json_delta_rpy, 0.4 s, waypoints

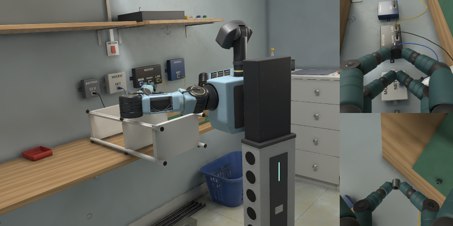R 736 -246 932, 70 -31 -64, -31 67 -67, 112, tips 19 -92 115, 19 92 115, -19 11 132, -19 -13 133. L 557 206 1068, 81 -59 -2, 4 8 -100, 12, tips 19 13 131, 19 -15 131, -19 -6 127, -19 6 127. Base. Camera -1026 971 1346, 85 -47 -23, -50 -86 -8

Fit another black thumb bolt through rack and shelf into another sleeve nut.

{"right": {"position": {"x": 1.7, "y": -1.0, "z": 0.0}, "rotation": {"roll": -0.1, "pitch": -0.2, "yaw": -0.1}, "thumb": {"thumb_x": 0.0, "thumb_y": 0.5, "thumb_z": -0.1}, "index": {"index_x": 0.0, "index_y": -0.7, "index_z": 0.6}, "middle": {"middle_x": 0.0, "middle_y": -11.7, "middle_z": -4.3}, "ring": {"ring_x": 0.0, "ring_y": 11.7, "ring_z": -4.6}}, "left": {"position": {"x": 1.1, "y": 0.6, "z": -0.4}, "rotation": {"roll": 0.5, "pitch": 0.1, "yaw": -0.5}, "grip": 0.00, "thumb": {"thumb_x": 0.0, "thumb_y": -12.4, "thumb_z": -5.4}, "index": {"index_x": 0.0, "index_y": 19.4, "index_z": -8.5}, "middle": {"middle_x": 0.0, "middle_y": 9.0, "middle_z": -4.3}, "ring": {"ring_x": 0.0, "ring_y": -9.0, "ring_z": -4.3}}, "base": {"forward": -26.9, "left": 97.9, "turn_left": -0.2}}
